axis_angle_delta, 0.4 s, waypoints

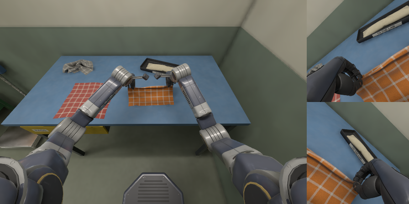R 650 -96 940, 8 1 -100, 99 8 8, 0, tips 16 42 122, 20 57 125, 5 57 124, -13 53 122, -27 55 109. L 631 129 940, 7 0 -100, -99 -8 -7, 0, tips 16 -45 122, 21 -58 126, 4 -55 124, -12 -52 121, -28 -54 110. Base. Head 0 52. Camera 110 0 1462, 61 0 -79, 0 -100 0

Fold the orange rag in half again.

right position: 0.4 0.0 4.3; rotation: 0.01 0.72 -0.70 1.9; thumb: 0.1 0.9 -0.3; index: 0.0 -0.8 -0.3; middle: 0.0 -0.2 -0.1; ring: 0.0 0.0 0.0; little: 0.0 0.0 0.0
left position: 1.1 0.0 4.3; rotation: 0.00 0.71 -0.71 1.9; thumb: 0.1 -1.0 -0.4; index: -0.1 1.0 -0.3; middle: 0.0 0.3 -0.1; ring: 0.0 0.0 0.0; little: 0.0 0.1 0.0
base: 0.0 0.0 0.0
